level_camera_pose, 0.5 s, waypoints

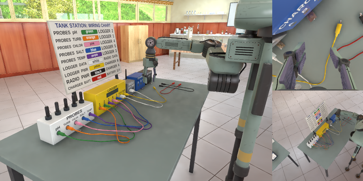R 90 348 1183, -1 100 0, 92 1 38, 56. Base. Camera 436, 0 34 94, 100 0 0
R523587546499600500592501538056 B500500500

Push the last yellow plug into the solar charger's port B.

R533590559499600500599501516056
